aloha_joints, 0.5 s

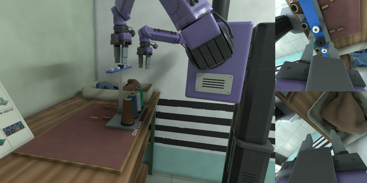R joints 120 69 71 111 -38 -117 14, 457 -310 236, 0 0 -100, 91 -41 0, 50. L joints 148 9 48 96 -7 -83 144, 451 25 289, 0 0 -100, 93 -37 0, 38. Torso joints 736. Base. Camera 62 762 341, 37 -90 -23, -92 -38 3
[2.582, 0.163, 0.836, 1.669, -0.122, -1.457, 2.517, 0.40, 2.097, 1.205, 1.243, 1.941, -0.655, -2.038, 0.248, 0.54, 0.736, 0.000, 0.000, 0.000]

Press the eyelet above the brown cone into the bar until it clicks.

[2.562, 0.168, 0.835, 1.689, -0.157, -1.424, 2.528, 0.41, 2.095, 1.206, 1.243, 1.942, -0.658, -2.036, 0.246, 0.54, 0.737, 0.000, 0.000, -0.001]
